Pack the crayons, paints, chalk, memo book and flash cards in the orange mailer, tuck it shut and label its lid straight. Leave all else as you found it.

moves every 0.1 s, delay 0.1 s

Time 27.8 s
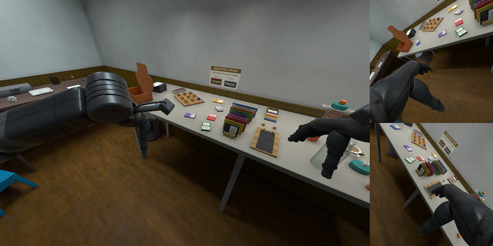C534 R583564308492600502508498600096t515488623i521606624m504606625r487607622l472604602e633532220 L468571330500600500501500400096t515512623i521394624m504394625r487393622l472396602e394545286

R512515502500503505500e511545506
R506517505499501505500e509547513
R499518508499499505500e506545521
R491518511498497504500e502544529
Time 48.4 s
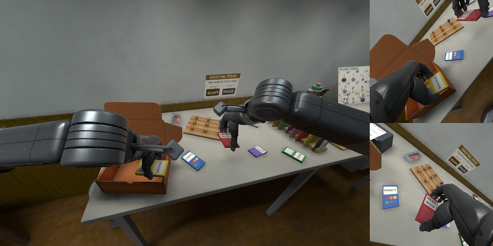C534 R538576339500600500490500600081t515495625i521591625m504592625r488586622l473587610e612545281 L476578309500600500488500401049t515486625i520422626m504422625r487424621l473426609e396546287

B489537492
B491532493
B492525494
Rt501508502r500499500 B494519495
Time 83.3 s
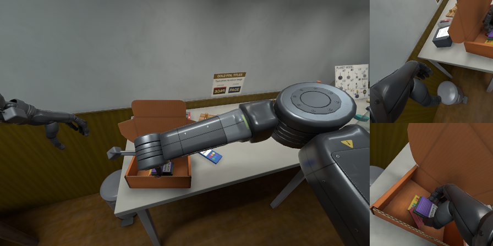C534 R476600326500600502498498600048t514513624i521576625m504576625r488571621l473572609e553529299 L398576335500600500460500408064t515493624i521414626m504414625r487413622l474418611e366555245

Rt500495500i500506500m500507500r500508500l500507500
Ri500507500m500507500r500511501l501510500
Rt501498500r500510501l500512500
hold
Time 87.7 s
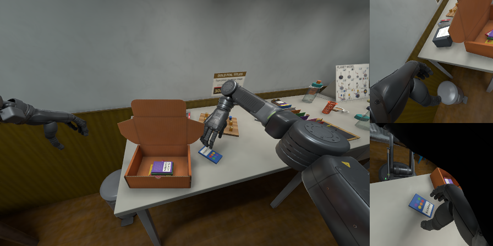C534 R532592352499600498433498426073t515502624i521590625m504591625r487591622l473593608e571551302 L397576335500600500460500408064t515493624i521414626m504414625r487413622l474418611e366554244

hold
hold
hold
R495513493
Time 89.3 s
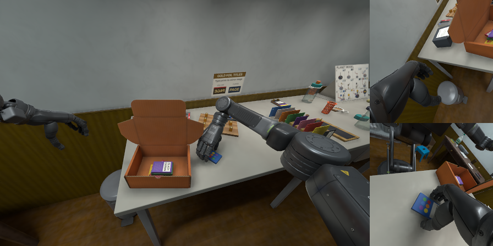C534 R528608348499600499434499425073t516502624i521590625m504590625r487591622l473593608e576559302 L397576335500600500460500408064t515493624i521414626m504414625r487413622l474418611e365555244

Rt499513500i500487500m500488500r500488500l500489501
Rt500513500i500490500m500488500r500489500
Rt500511500m500495500r500495500l500495500
Rt500501500i499500500m501500500r500495500l500495500
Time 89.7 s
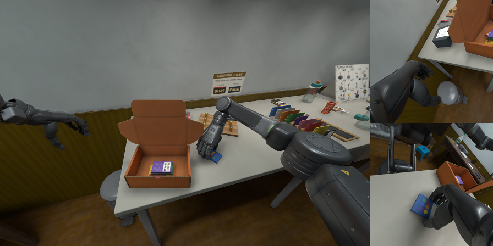C534 R528607348500600499434499425052t515510624i521577625m504577625r487578622l473581609e576559301 L397576335500600500460500408064t515493624i521414626m504414625r487413622l474418611e365555244

Rt500505500i500498500m500501500r500496500l500495500
Rt500509499i500496499m500499499r500499500
Rt500513499i500494499m500498499r500499500
hold
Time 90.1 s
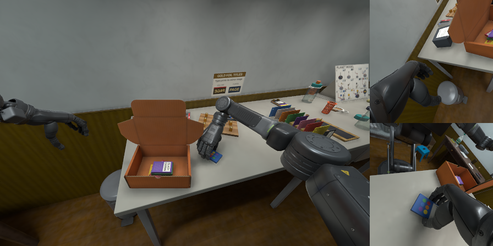C534 R528607348500600499434499425051t515510624i521576625m504577625r487576622l473575609e576559301 L397576335500600500460500408064t515493624i521414626m504414625r487413622l474418611e365555244

Rt500514499i500494499m500497500l500498500
Ri500493499r500498499
Rl500498500
Rm500497500
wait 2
R503490498500501501500
R505480498500503501500
R513469497500509500500
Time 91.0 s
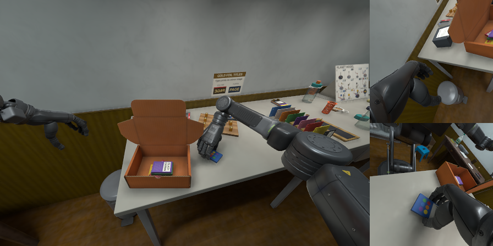C534 R528606347499600499434499425050t515511624i521576625m504577625r487575621l473573609e577559301 L397576335500600500460500408064t515493624i521414626m504414625r487413622l474418611e365555244

R519468493499514500500
R519469487500519500500e540487484
R512474480500520501500e543489480
R504477473500521501500
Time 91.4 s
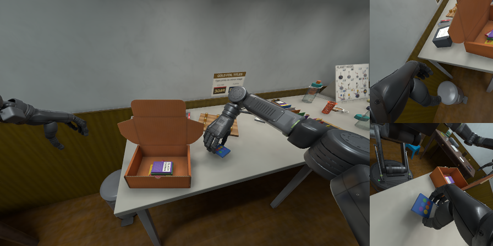C534 R534594344499600500420499440050t515511624i521576625m504577626r487575621l473573609e587554297 L397575335500600500460500408064t515493624i521414626m504414625r487413622l474418611e365554244

R498480468499521501500
R494481467500520500500
R491483468500520500500
R487484472500520500500e522489481
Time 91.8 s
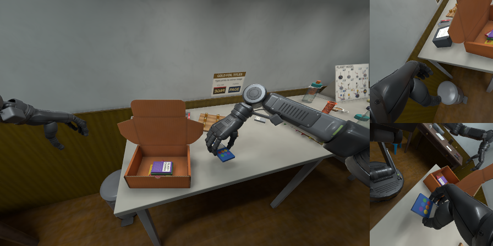C534 R532586331499600500405499467050t515511624i521576625m504577626r487575621l473573609e606550286 L397575335500600500460500408064t515493624i521414626m504414625r487413622l474418611e365555244

R483486476499520501500
R478489481499520501500
R473492485500521501500
R469493489500521500500
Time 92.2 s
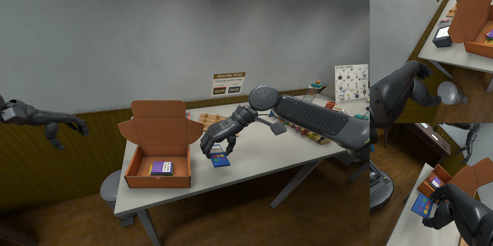C534 R524582324499600500400499494050t515511624i521576625m504577626r487575621l473573609e610546283 L397576335500600500460500408064t515493624i521414626m504414625r487413622l474418611e365555244

R465494493500520500500
R463496496500520501500e485482509
R461497497500521501500
R461497497500521501500t501513499m500496499r501500500
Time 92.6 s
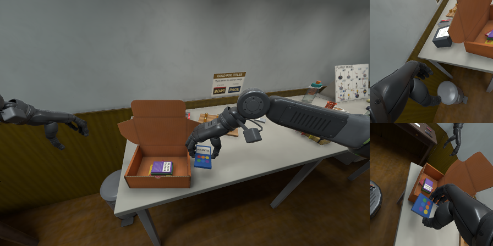C534 R512581322498600500402498518050t515511624i521576625m504577626r487575621l473573609e606542284 L397576335500600500460500408064t515493624i521414626m504414625r487413622l474418611e365554244

R461497497500521500500
R461498498500521500500
R462499500501521501500e465476512
R462500502501520501500e462476511
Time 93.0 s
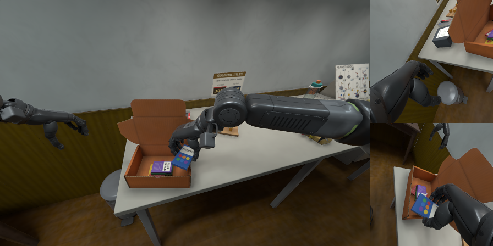C534 R496580321499600501411499545050t515511624i521576625m504577625r488576621l473573609e596533289 L397575335500600500460500408064t515493624i521414626m504414625r487413622l474418611e365555244

R462500503500520501500
R461502504500521500500
R464502505500520500500
R477501503501513501500
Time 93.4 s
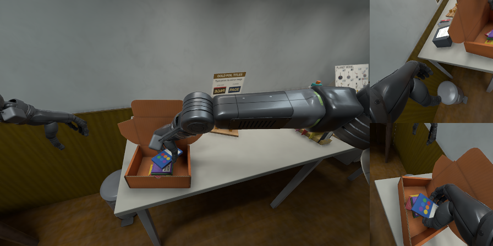C534 R479582323499600501428499570050t515511624i521576625m504577625r488576621l473573609e576524295 L397576335500600500460500408064t515493624i521414626m504414625r487413622l474418611e365555244

R491499501
hold
R502499499
R501499499500500500500
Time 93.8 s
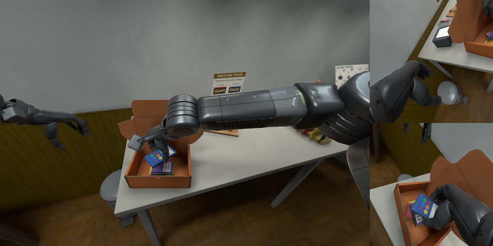C534 R477582324498600502432498573050t515511624i521576625m504577625r488576621l473573609e573523295 L398576335500600500460500408064t515493624i521414626m504414625r487413622l474418611e365555244

R501508501
R501524504
R501534505e495516508
R501532503e495513506
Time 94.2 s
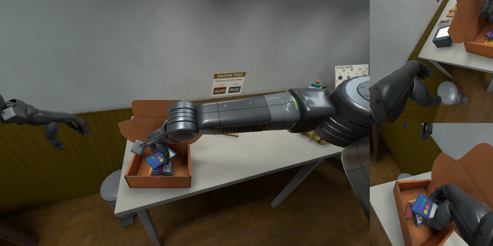C534 R477588325499600502432498573050t515511624i521576625m504577625r488576621l473573609e573525296 L397576335500600500460500408064t515493624i521414626m504414625r487413622l474418611e366555245

R501524502
R501519500m500496498r499500501
R501512500
hold
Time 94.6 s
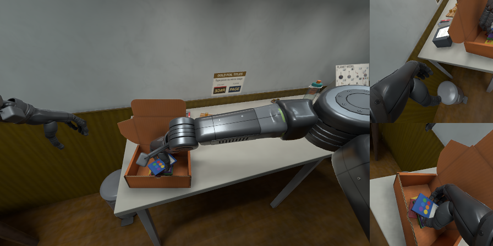C534 R477597326499600502432498573050t515511624i521576625m504577625r488576622l473573609e571530298 L397575335500600500460500408064t515493624i521414626m504414625r487413622l474418611e365554244

hold
hold
Rt500507500i500497500m500498500
Rt499500500i500499500m500500501r500499500
Rt500499500i500501500m500501500r500501500l500501500
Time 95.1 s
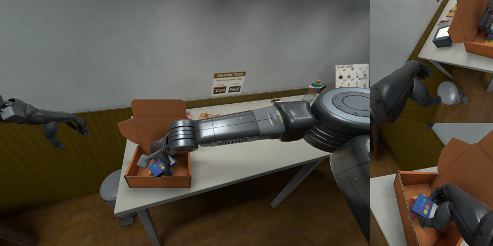C534 R477598326499600502432498573051t515511624i521577625m504577625r487576622l473573609e571531298 L397575335500600500460500408064t515493624i521414626m504414625r487413622l474418611e365554244

Rt500498500i500502500m500502500r500502500l500502500
Rt500498500i500502500m500502499r500503500l500503500
Rt500497500i500503500m500503500r500504500l500504500
Rt500493500i500509500m500508500r500510500l500510500
Rl500513500
